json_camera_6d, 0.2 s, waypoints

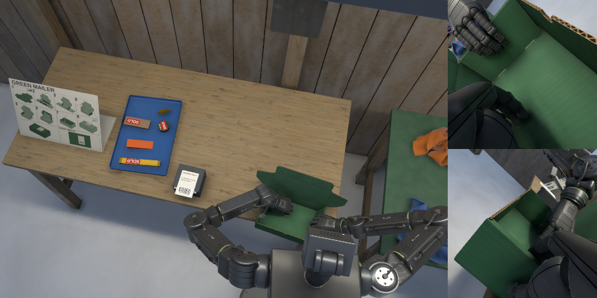R 396 337 1769, -12 37 92, -93 -37 2, 17, tips 13 31 104, 18 60 105, 4 61 104, -11 60 102, -23 61 91. L 243 267 1833, -5 30 95, -97 -23 2, 39, tips 12 -14 105, 18 -66 105, 4 -65 105, -11 -66 102, -23 -67 92. Base. Camera 2594, -2 -43 -90
{"right": {"position": [0.396, 0.337, 1.769], "rotation": [-0.350, 0.853, -0.387, -0.929, -0.370, 0.024], "gripper": 0.017, "thumb": [0.013, 0.031, 0.104], "index": [0.018, 0.060, 0.105], "middle": [0.004, 0.061, 0.104], "ring": [-0.011, 0.060, 0.102], "little": [-0.023, 0.061, 0.091]}, "left": {"position": [0.243, 0.267, 1.833], "rotation": [-0.222, 0.927, -0.301, -0.974, -0.225, 0.024], "gripper": 0.039, "thumb": [0.012, -0.014, 0.105], "index": [0.018, -0.066, 0.105], "middle": [0.004, -0.065, 0.105], "ring": [-0.011, -0.066, 0.102], "little": [-0.023, -0.067, 0.092]}, "base": [0.000, 0.000, 0.000]}

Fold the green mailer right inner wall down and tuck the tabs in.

{"right": {"position": [0.395, 0.333, 1.764], "rotation": [-0.352, 0.852, -0.387, -0.924, -0.384, -0.004], "gripper": 0.002, "thumb": [0.017, 0.062, 0.087], "index": [0.017, 0.045, 0.101], "middle": [0.004, 0.056, 0.103], "ring": [-0.010, 0.054, 0.101], "little": [-0.023, 0.060, 0.091]}, "left": {"position": [0.244, 0.272, 1.840], "rotation": [-0.232, 0.928, -0.291, -0.971, -0.240, 0.007], "gripper": 0.040, "thumb": [0.013, -0.014, 0.105], "index": [0.018, -0.068, 0.107], "middle": [0.004, -0.065, 0.106], "ring": [-0.011, -0.067, 0.102], "little": [-0.023, -0.067, 0.092]}, "base": [0.000, 0.000, 0.000]}
